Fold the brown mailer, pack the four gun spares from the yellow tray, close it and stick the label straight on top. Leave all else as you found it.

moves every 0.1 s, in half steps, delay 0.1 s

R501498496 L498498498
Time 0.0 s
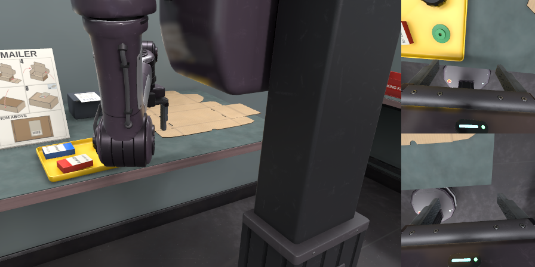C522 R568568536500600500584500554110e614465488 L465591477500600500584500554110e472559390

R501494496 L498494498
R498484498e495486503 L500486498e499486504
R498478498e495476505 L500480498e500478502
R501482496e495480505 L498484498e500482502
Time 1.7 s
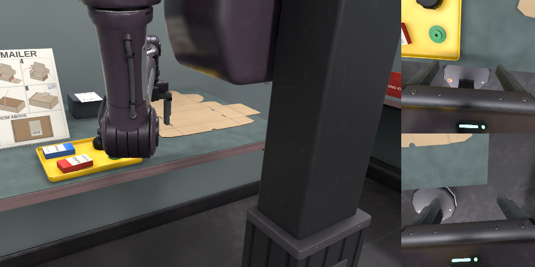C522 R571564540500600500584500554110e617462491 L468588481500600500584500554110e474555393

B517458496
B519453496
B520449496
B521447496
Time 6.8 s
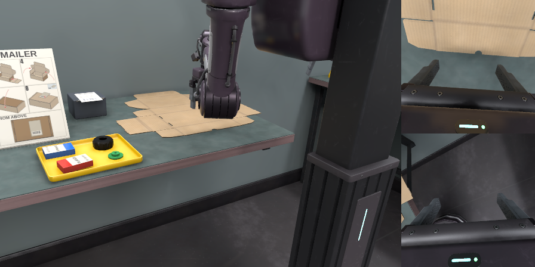C522 R629573613483595527597511522110e674484531 L511588537500600500586500551110e514556449

R445536530509506512500e479576511
R430536528508504510500e471574518
R414530530510502511500e461572523
R400522531510498511500e452564530
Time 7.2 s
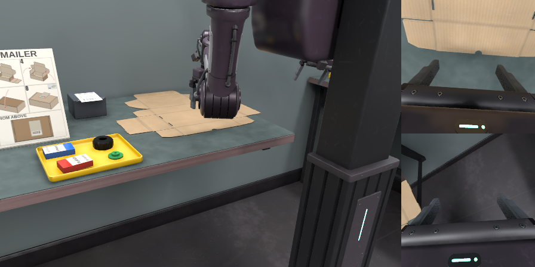C522 R616582620477591534597518519110e670499533 L511588537500600500586500551110e514556449

R388512531509494508500e444552536
R379502531510492506500e436542541
R374492525510490503500e431532542
R371484517511488502500e431522542
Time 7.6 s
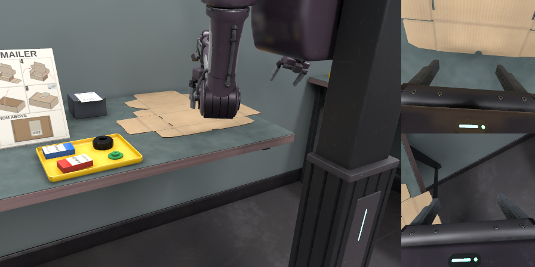C522 R591584628470587538594522525110e658511540 L511588537500600500586500551110e514556449

R372476508509486501500e432512541
R378472497507484500500e433502539
R389470487505482499500e439492536
R401472478504480498500e443486533
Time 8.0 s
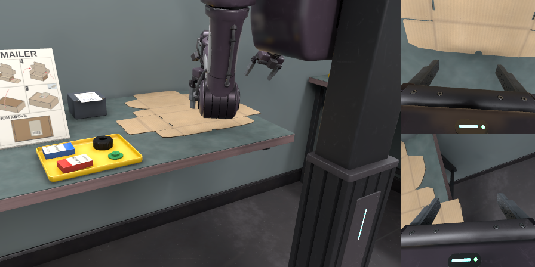C522 R563580629465585540591520537110e644513549 L511588537500600500586500551110e514555449

R413474474503480495500e449484528
R426476472503482495500e452482525
R439478473501486494500e458482519
R452482476501488494500e465482516
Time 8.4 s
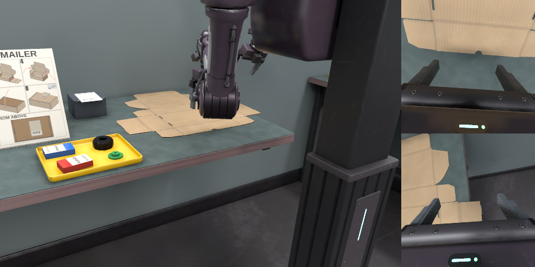C522 R545575624463585536585516550110e633510555 L511588537500600500586500551110e514556449

R464486479500488496500e471484513
R475488483500490496500e478488510
R484490488e483494506
R491494492501498498500e488494504
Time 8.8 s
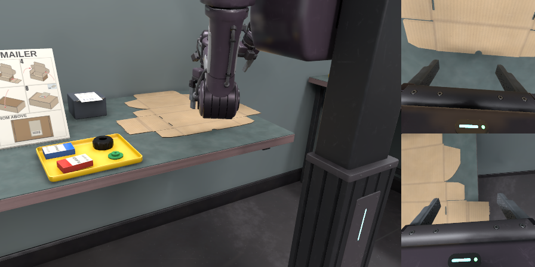C522 R538572621463586534582513556110e628506558 L511588537500600500586500551110e514556449

hold
hold
R500500496
hold
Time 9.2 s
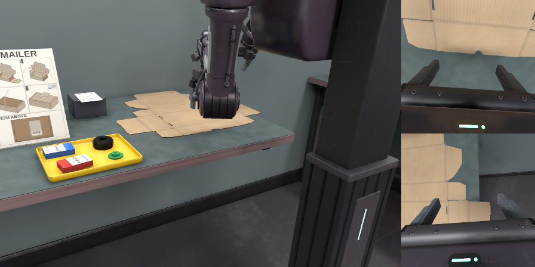C522 R537572620463587534581512557110e627505559 L511588537500600500586500551110e514556449

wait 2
R500496496
R500496493
R500496496
hold
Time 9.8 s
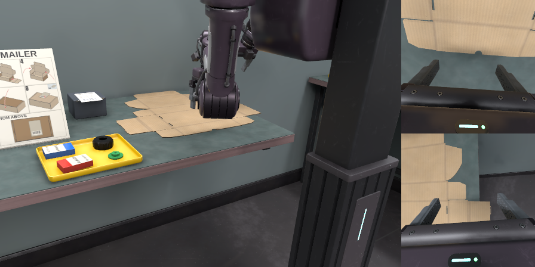C522 R537572620463587534581512557110e627505559 L511588537500600500586500551110e514556449

hold
hold
L497498501502500501500
L493498512506500506500
L483496529512502512500
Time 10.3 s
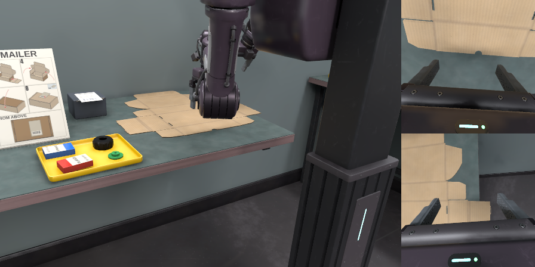C522 R537571620463587534581512557110e627505559 L511588537500600500586500551110e514556449

L471492548519504518500
L464486569527506525500
L457482584533508527500
L453478595539512528500
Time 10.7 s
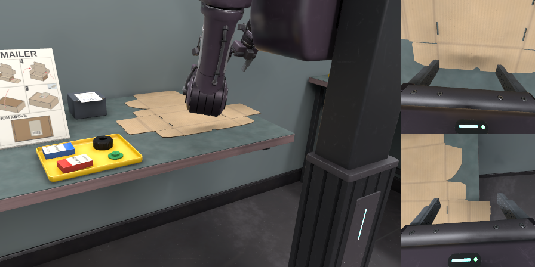C522 R537571620463587534581512557110e627505559 L505586548486598514587505549110e505554452

L452476597542516527500e421466532
L451478594541518522500e411456533
L449484581536520514500e407446531
L441490565528522507500e406438525
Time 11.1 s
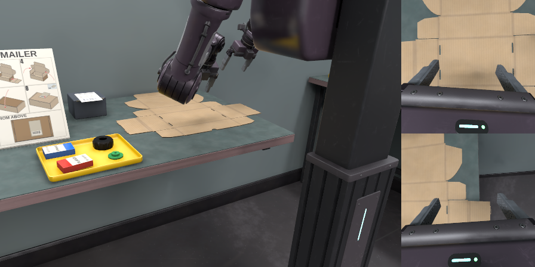C522 R537571620463587534581512557110e627505559 L495582570471585543590510542110e488547459

L428498543519520500500e410430518
L414504519510516492500e414424512
L403508496501510487500e421420504
L393508473493502484500e431420499
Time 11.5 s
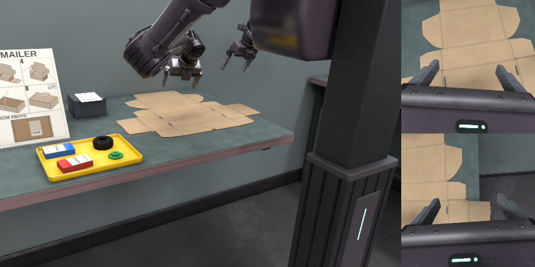C522 R537572620463587534581512557110e627505559 L479582581476577559595506530110e468532463

L387504456488494481500e440422495
R500498496 L389496443486488480500e450428491
L399492440484484479500e462438489
L415488443486484480500e472448493
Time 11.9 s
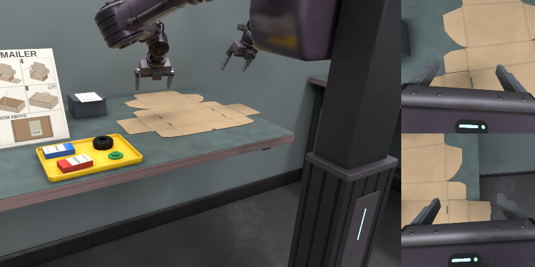C522 R537572620463587534581512557110e627505559 L455583573485583553594496534110e454515460

L435488449489484484500e481460493
L455490462492488490500e489474498
L476492478496492495500e495484504
L492496490
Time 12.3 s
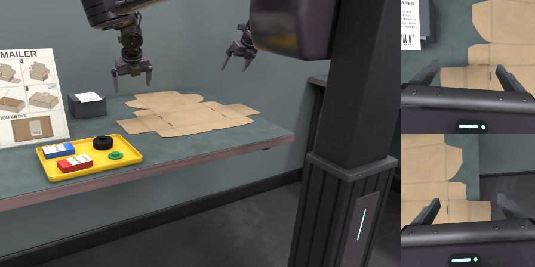C522 R537571620463587534581512557110e627505559 L440581562490589544589488545110e448506457

hold
hold
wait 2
L502498497
L503498495
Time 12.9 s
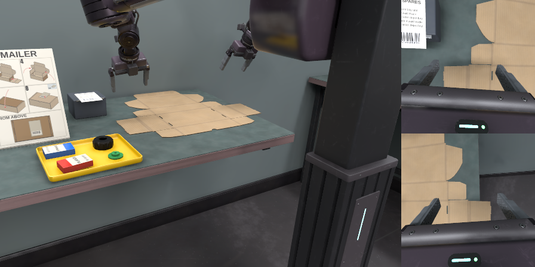C522 R537571620463587534581512557110e627505559 L439580561490589544588487546110e448505456

hold
hold
hold
R497522501497500501481 L500516500498500499481
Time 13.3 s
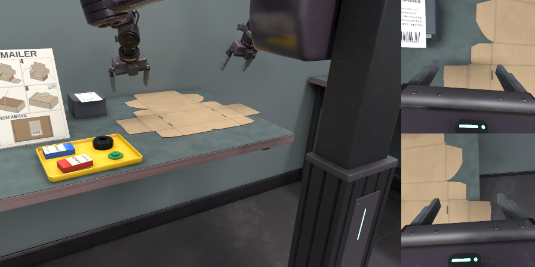C522 R537571620463587534581512557110e627505559 L439580561490589544588487546110e448505456

R496548502496498500461 L500534504498500496461
R496558502495498497500 L499542506
R493556503494500499460 L497540505499502497460
R495554501494500499460 L499542502499502497460
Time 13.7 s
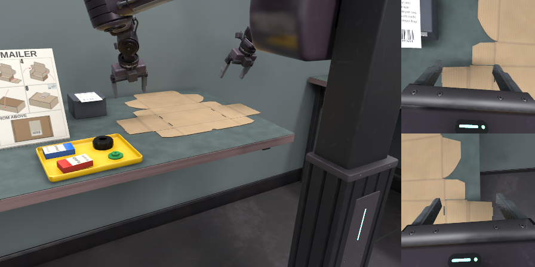C522 R536582621464588531581513557099e624508558 L438588562492590542588486546090e450508459

R496552502497500498460 L499540502498500499460
R495552501496498500460 L500540504498500499463
R496556502494498499460 L500540504499500497460
R496556502494500499464 L500540504499500497473
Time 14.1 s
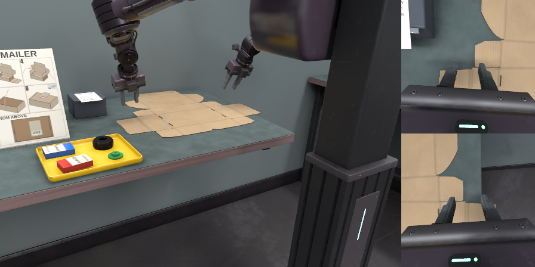C522 R534594622465590526581515557041e617512558 L438597564494591541588485546032e453511463

R495552501497500498466 L500540504499502497475
R496548500497500498500 L501536503
R497542501 L500534500498500499500
R501532498498500499500 L499528497
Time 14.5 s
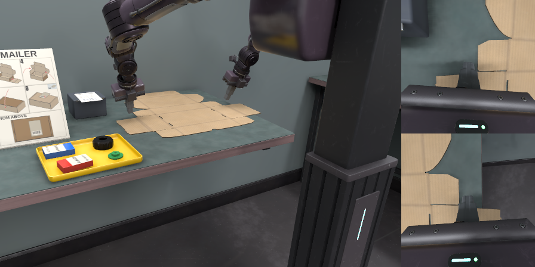C522 R533606623466591523581516557000e607515556 L437606565496591541588484545000e458514468

R503524495 L503522495
R511510481 L512512479
R521502464 L521502464
R529504455e557506499 L528504454
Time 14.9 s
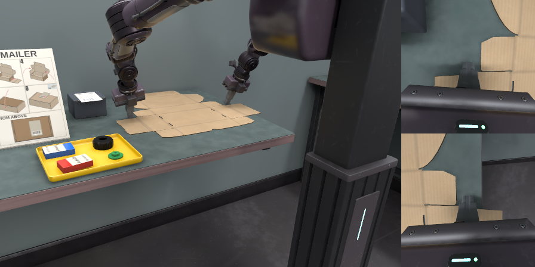C522 R534610621466591523581516557000e605517555 L438610563496591541588484545000e459516469

R530504450 L530502450e477502456
R530504450 L530502450
R529504452 L528502454
R529504455 L527502455
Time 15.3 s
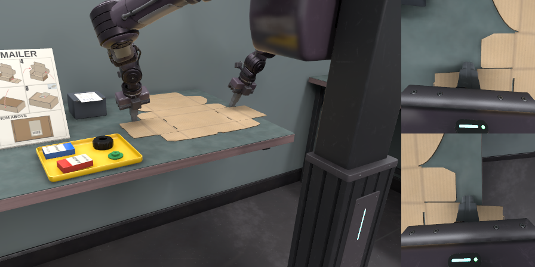C522 R539610612466591523581516557000e618518554 L444610554495591541588484545000e453517457

R529504455 L527502455
R529504452 L527502455
R529504452 L527502455
R528504454 L527502455
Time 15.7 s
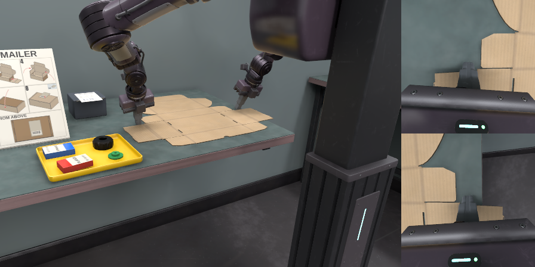C522 R544610604466591523581516557000e629519552 L449610545496591540588484545000e450517448

R529504455 L528502456
R530504453 L528502456
R530504453 L527502455e493492477
R528504454 L526502457
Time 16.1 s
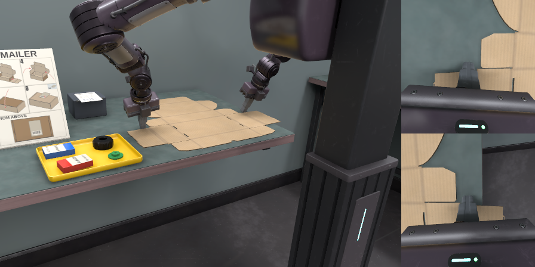C522 R550610595466591523581516557000e637519550 L455610537495591541588484545000e449517439

R528504454 L526502457
R529504452e528490491 L526502457
R530504453e526488492 L527502455
R529504455 L527502455
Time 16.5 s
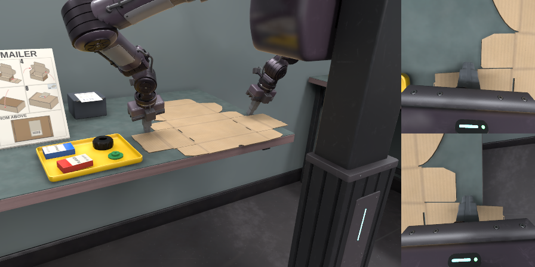C522 R555610586466591523581516557000e644517547 L460610528495591541588484545000e447515432

R527504458 L525502459
R518504469 L515502474
hold
hold
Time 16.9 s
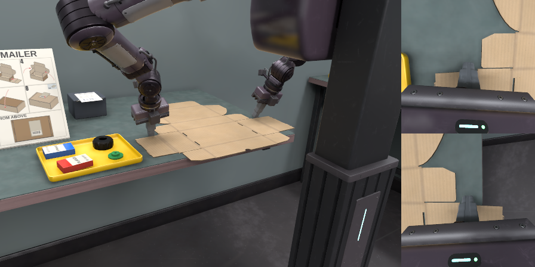C522 R559610580466591523581516557000e650515545 L464610521495591540588484545000e447513427

hold
R490476494489500498500 L511472490506508506510
R474454494481498496500 L522448478511520513500
R458460492474500496500 L533452464519530523500
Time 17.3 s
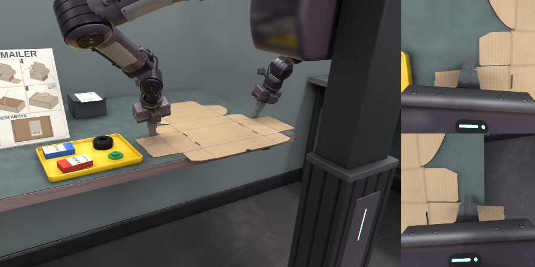C522 R557607579466592518581518556000e649515545 L465606520495590543590486541000e446512425

R454486484466500494500 L546476450525538529515
R450496482465500493500 L553486443525542531500
R449496484465500493500 L553486443527542533505
R450498482463500492500 L553486443527542532500
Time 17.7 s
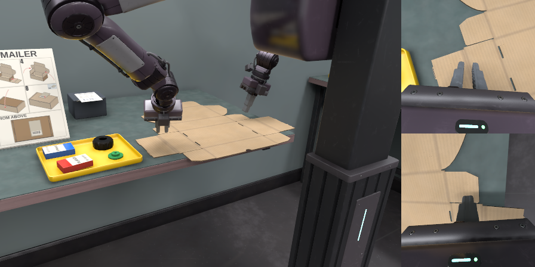C522 R547604576471595495582528550000e636517551 L476601509491580559599502512020e446506411

R452500483463498492500 L551486442527542532506
R453500481465498493500 L552488445529542534500
R453500481467500492500e382482511 L550490448529538534504
R463500485474500494500e390476504 L541492459523530528500
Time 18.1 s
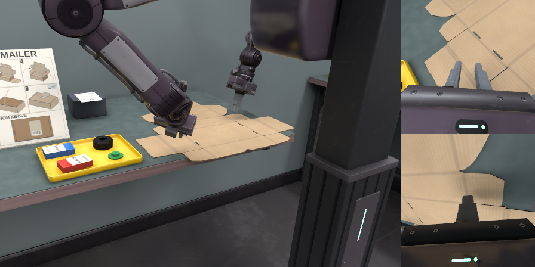C522 R536604572476592468583536542000e613518555 L487598496495565576595526483030e449504403

R474498489480500495500e403478496 L531496472517522522500
R480504486480498495500e390480481 L528500480516518521500
R482500491483500497500e377480469 L531502479516518521500
R488492500e416484473 L539502474521524527500e508532510
